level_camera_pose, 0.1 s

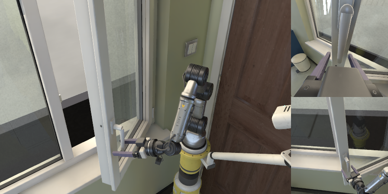R -111 854 783, -88 34 33, 36 0 93, 60. Camera 1908, 0 60 80, 100 0 0
R472713446412534533536500593060

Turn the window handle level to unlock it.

R473714446412534533536500593021
